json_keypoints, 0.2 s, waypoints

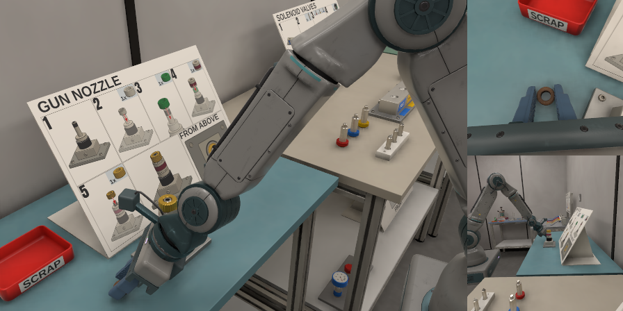R 586 221 18, 61 25 -75, 38 -92 0, 26. Camera 206 574 547, 39 -77 -51, -89 -45 0
{"arm": {"points": [512.9, 191.0, 108.3, 577.7, 242.5, 18.4, 595.2, 200.0, 18.4]}}

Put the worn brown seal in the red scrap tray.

{"arm": {"points": [517.2, 192.0, 118.9, 586.8, 231.6, 28.9, 594.5, 213.0, 28.9]}}
